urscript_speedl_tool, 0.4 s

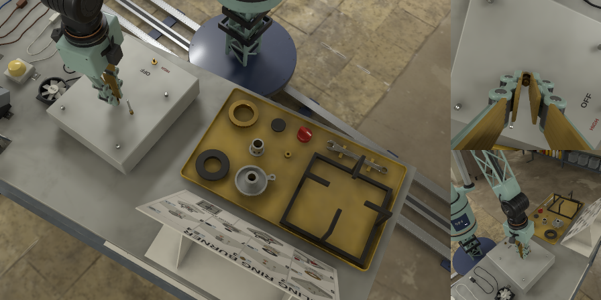R -266 929 593, 0 100 0, 37 0 93, 12. Camera 1833, 2 90 43, 100 -2 0

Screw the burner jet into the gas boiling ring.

speedl(in_tool([0.000, -0.001, 0.000, 0.00, 0.00, 1.54]), a=5)
rq_move(243)
